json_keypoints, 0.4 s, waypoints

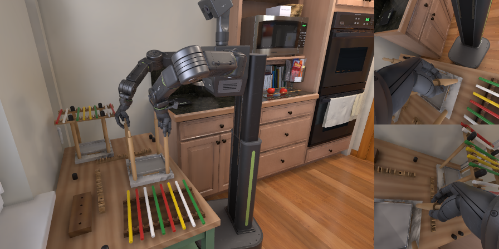R 561 -10 231, -31 14 -94, 86 -37 -34, 15, tips 12 26 104, 20 53 105, 5 54 105, -8 34 50, -18 33 45. L 365 156 232, 14 32 -94, 35 87 35, 16, tips 14 -25 104, 20 -52 104, 5 -53 105, -8 -34 51, -18 -33 46. Base. Camera 416 1066 614, -16 -92 -35, -98 17 -2
{"right": {"points": [598.9, -26.7, 344.3, 546.1, -3.4, 237.5, 576.7, -16.4, 225.4], "thumb": [12.2, 25.5, 104.2], "index": [20.2, 52.7, 105.1], "middle": [5.1, 54.3, 105.1], "ring": [-8.2, 33.8, 50.4], "little": [-17.7, 33.3, 45.3]}, "left": {"points": [348.6, 118.2, 344.4, 371.2, 171.9, 238.0, 358.9, 140.8, 225.7], "thumb": [14.1, -24.5, 104.2], "index": [19.6, -52.2, 104.2], "middle": [4.9, -53.5, 104.8], "ring": [-8.4, -34.1, 51.3], "little": [-17.7, -33.0, 46.0]}, "base": [0.0, 0.0, 0.000]}

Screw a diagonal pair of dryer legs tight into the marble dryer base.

{"right": {"points": [583.0, -44.9, 344.4, 554.8, -2.7, 235.2, 565.5, -18.6, 228.1], "thumb": [14.4, 40.3, 99.3], "index": [19.2, 46.8, 103.7], "middle": [4.8, 46.2, 102.0], "ring": [-8.2, 34.2, 48.3], "little": [-17.7, 33.2, 43.6]}, "left": {"points": [323.4, 147.6, 344.3, 373.1, 158.7, 235.1, 354.4, 154.4, 228.1], "thumb": [13.6, -39.5, 99.2], "index": [19.3, -48.9, 103.4], "middle": [4.9, -45.6, 101.8], "ring": [-8.4, -34.5, 48.7], "little": [-17.8, -34.2, 43.1]}, "base": [0.1, 0.0, 0.000]}
